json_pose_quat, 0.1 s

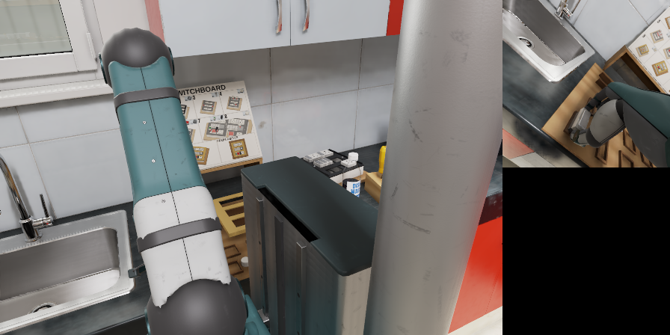R 64 -409 41, -1 -2 -100, -1 -100 2, 26, tips 15 18 124, 16 74 125, 7 44 71. Base. Camera 94 287 652, -33 -84 -42, -92 39 -6
{"arm": {"position": [0.064, -0.409, 0.041], "rotation": [0.008, 1.000, -0.006, -0.005], "gripper": 0.026, "thumb": [0.015, 0.018, 0.124], "index": [0.016, 0.074, 0.125], "middle": [0.007, 0.044, 0.071]}, "base": [0.000, 0.000, 0.000]}

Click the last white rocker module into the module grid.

{"arm": {"rotation": [0.008, 1.000, -0.006, -0.004], "gripper": 0.011, "thumb": [0.015, 0.025, 0.123], "index": [0.016, 0.067, 0.124], "middle": [0.007, 0.044, 0.068]}}
